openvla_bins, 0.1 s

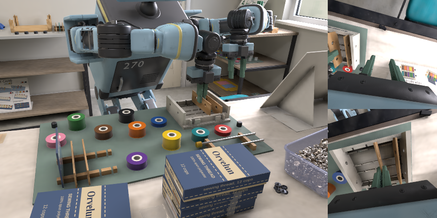R 136 -36 969, -2 90 43, 94 -13 32, 3. L 287 -135 1045, 3 96 29, 94 -13 32, 40. Base. Camera 454, 2 -90 -44

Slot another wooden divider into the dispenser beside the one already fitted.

128 130 129 129 127 129 0 128 128 128 128 128 128 94 128 128 128
